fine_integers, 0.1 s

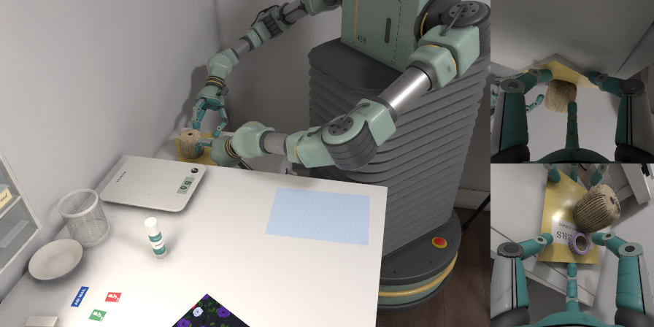R 498 -313 32, 60 59 -54, 79 -56 25, 64, tips 0 -42 147, 37 21 147, -31 18 146. L 548 -154 32, 26 -73 -64, 54 65 -53, 65, tips 0 37 145, 37 -22 146, -37 -21 147. Camera 872 837 811, -32 -72 -61, -88 47 -9
49833,-31283,3215,-22030,-13305,-13666,6411,0,-4197,14658,3670,2140,14705,-3113,1751,14555,54811,-15415,3194,5868,24170,-9807,6544,0,3685,14546,3709,-2167,14633,-3673,-2108,14677

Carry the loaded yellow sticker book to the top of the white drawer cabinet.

49585,-31604,3140,-21893,-13351,-13682,7534,0,-5476,14608,4023,2327,14696,-3249,1799,14509,54807,-14960,3132,5896,24161,-9939,7955,0,4474,14598,4588,-2532,14562,-4027,-2332,14668
